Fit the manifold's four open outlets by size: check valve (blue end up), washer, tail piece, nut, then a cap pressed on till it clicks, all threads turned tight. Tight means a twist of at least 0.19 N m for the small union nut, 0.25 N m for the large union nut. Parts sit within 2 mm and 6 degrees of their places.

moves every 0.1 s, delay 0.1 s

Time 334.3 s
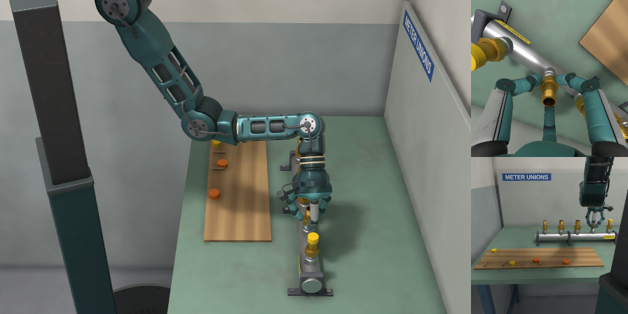C537 R549761530500600501501499600027t500478652i518511652m481511652e483708561

R500499500499481500500t500499501i502501501m498501501
R499499500500455500500t500498501i502501501m497502501
R499499500501445500500t500497500i503501500m496502501
R499500500500442500500t500497500i503502500m496502500
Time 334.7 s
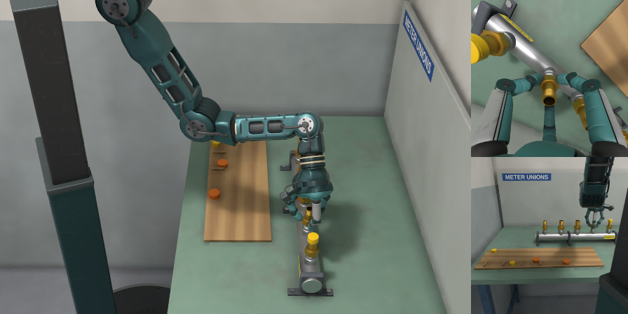C537 R549761530500600500482500598030t500477653i520512653m480512652e482708561

R500500500500444499500t500502499i496498499m503498500
R500500499500459499500t500502499i495497500
R500500499499480499500
R500501500500513500500i501500500m505497500
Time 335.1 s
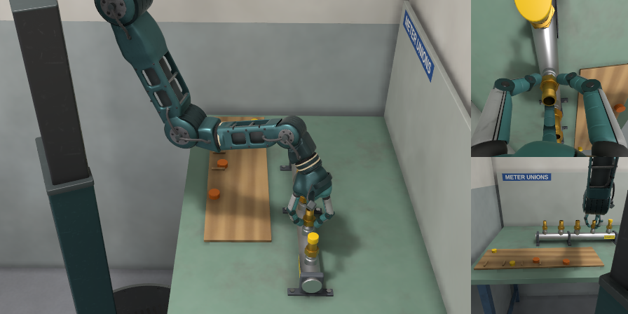C537 R549761529500600500418500558030t500476652i519511653m480512653e473712560

R500501501500541501500t500502500i496498498m503498499
R500501501500555501500t500506498i491495496m507496496
R501500500500558500500t500509497i489493495m509495495
R501500500500559500500t500509496i489493494m510494495
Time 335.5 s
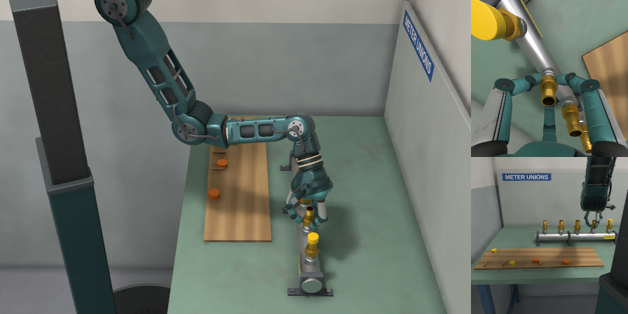C537 R549761530500600501462499592027t500476652i518511653m482511652e477710561

R501499499499552500500t500507497i491495496m508496496
R500499499499519500500t500502499i497498499m503499499
R500499500500480500500t500499500i501500500m499500500
R500499500500454500500t500498500i501501500m499501500
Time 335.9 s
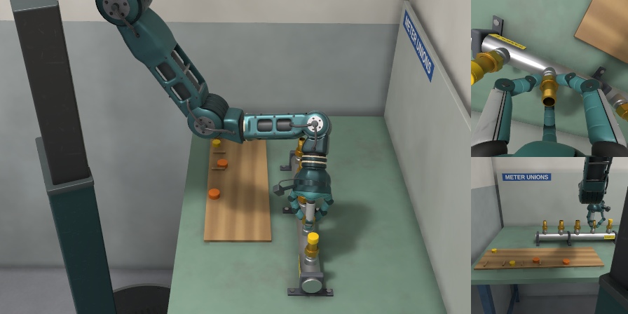C537 R549761530500600500508500600027t500477652i519511653m481511652e487705560

R499500500500445500500t500497500i502501500m498501500
R499500499500442500500t500497500i502501500m497501500
R500500499500444499500t500502500i497498499m500500501
R501500499500459499500t500499501i495497500m501500500
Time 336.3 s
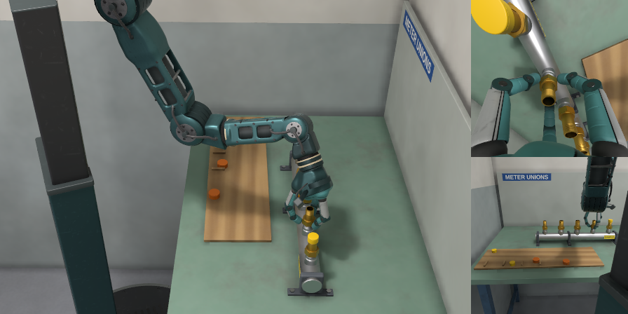C537 R549761530499600500436499577034t500473652i521512653m478512653e476711560

R500500500500480499500t500499500i499499499
R500500500500512500500t500502499i495497498m505497498
R500501501500541500500t500508497i491495495m509495496
R501500501500556500500t500510497i488493494m512493494
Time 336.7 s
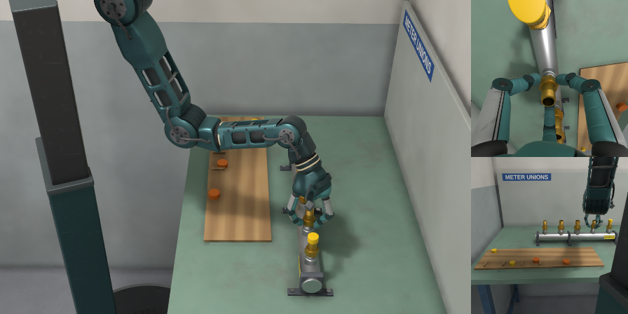C537 R549761529500600500422500563030t500474652i519511652m480512652e473712560

R501500500500559500500t500508497
R501500500500559500500
R501499500499553500500t500505498i492495496m508495496
R501499499499519501500t500502500i497498499m503498499
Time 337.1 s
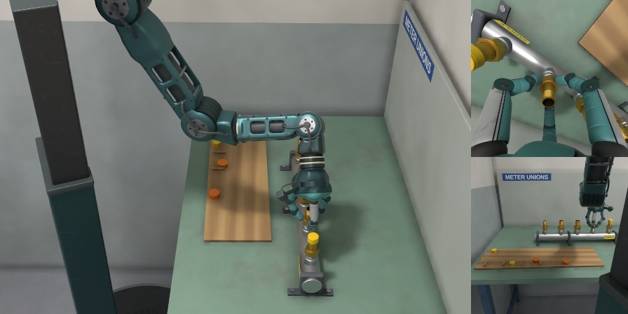C537 R549762530500600501491499600026t500477651i517510652m481511652e483708560

R501499499499481501500t500499500i501500500m499500500
R500499499500455500500t500498500i501500500m499501500
R499500500500446500500t500497500i501500500m498501500
R499500499500442500500t500497500i501501499m497502500
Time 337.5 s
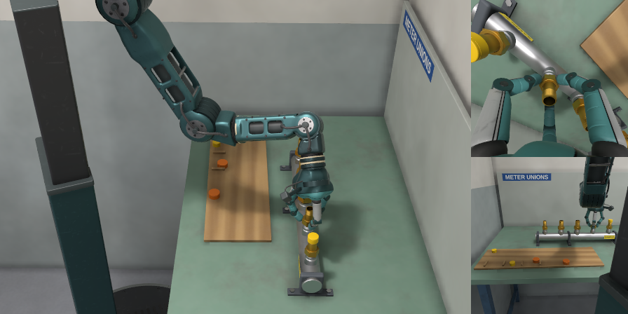C537 R549761530500600501472499596030t500475652i520511652m481511652e482708561

R499500499500444500500t500501501i501500500m501499501
R500500499500459499500t500501500i497498499m502499500
R501500499500476499500t500505498i492495497m507496497
R500500500500490500500t500509497i487493495m511493495
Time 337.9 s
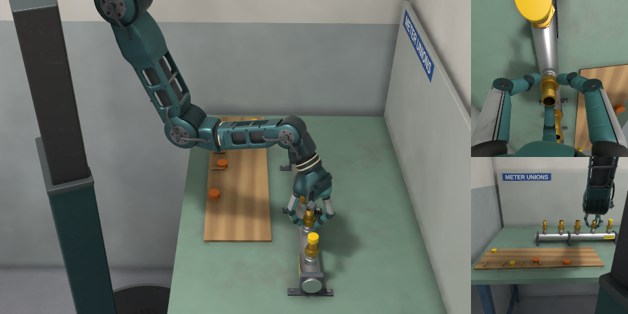C537 R549761530500600500418500557030t500475652i520511652m480511652e473712560

R500500500500497500500t500508497i487493494m511493494
Ri488493495m511494495
Rt500504499i490494496m508495497
R500500500500504500500
R500500500500523500500m509495496
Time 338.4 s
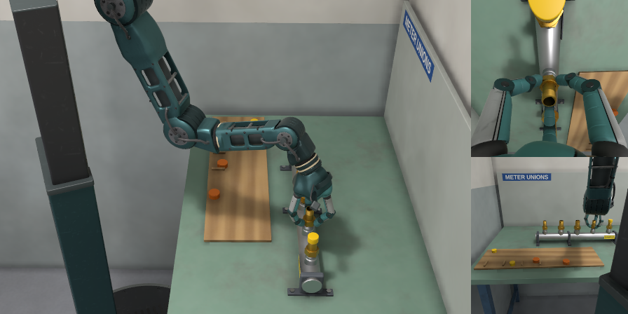C537 R549761530500600500415500553026t500478651i518510652m482510651e472712559

R500500500500544500500
R500500500500556500500
R500500500500559501500t500506498i489494495m510494495
R500500500500559501500
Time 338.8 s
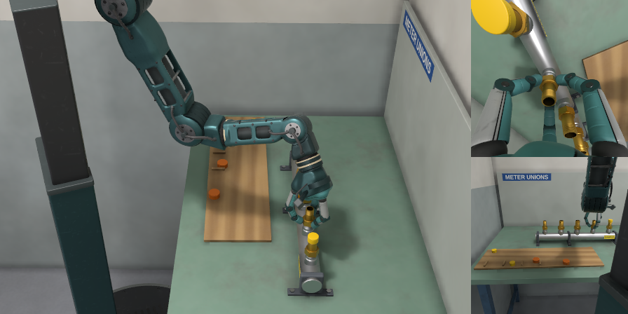C537 R549761530500600501452499588026t500478651i518510652m482511652e477711561

R500500500499552500500t500505498i491495496m508495496
R500500500499518500500t500501499i497498499m503498499
R500500500500480500500t500499500i501500500m499500500
R500500500501455500500t500498500m499501500
